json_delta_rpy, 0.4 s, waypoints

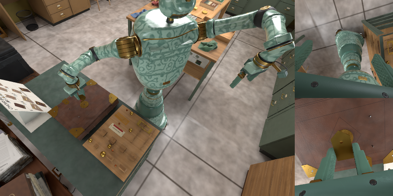R 36 -561 225, 0 -1 -100, 49 -87 0, 31. L 444 194 507, 0 0 -100, 0 -100 0, 110. Base. Camera 638 -447 1008, -46 29 -84, 41 91 8

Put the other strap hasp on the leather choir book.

{"right": {"position": {"x": -130.9, "y": -27.6, "z": -15.1}, "rotation": {"roll": -0.2, "pitch": 1.0, "yaw": 0.0}, "grip": 0.00}, "left": {"position": {"x": 0.1, "y": 0.0, "z": 0.1}, "rotation": {"roll": -0.1, "pitch": -0.1, "yaw": 0.0}}}
